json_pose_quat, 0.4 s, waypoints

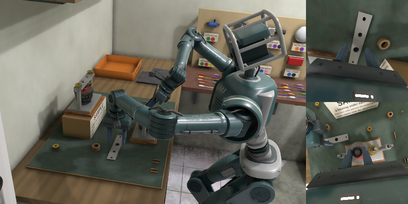R 434 74 161, 56 7 -83, 13 -99 0, 29. L 522 228 55, 1 1 -100, 99 13 1, 50. Base. Camera 134 1255 825, 20 -86 -46, -96 -27 8
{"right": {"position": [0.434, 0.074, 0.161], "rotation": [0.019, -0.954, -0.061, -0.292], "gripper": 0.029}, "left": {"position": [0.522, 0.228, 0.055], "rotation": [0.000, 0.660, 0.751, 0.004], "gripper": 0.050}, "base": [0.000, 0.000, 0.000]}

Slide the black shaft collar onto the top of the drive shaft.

{"right": {"position": [0.434, 0.074, 0.142], "gripper": 0.000}, "left": {"position": [0.523, 0.227, 0.034], "rotation": [0.000, 0.661, 0.750, 0.004], "gripper": 0.045}}
